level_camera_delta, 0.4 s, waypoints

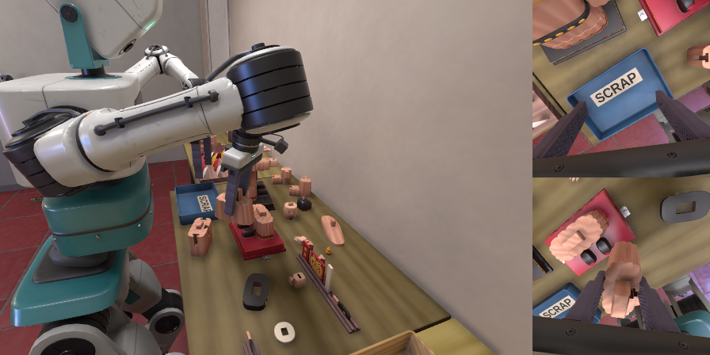R -77 366 641, -18 98 7, -39 0 -92, 50. L -208 361 883, 0 100 0, -6 0 -100, 110. Base. Camera 518, 1 41 91, 100 -1 0

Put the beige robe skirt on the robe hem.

R544479548500566499490 L500500500 B500500500
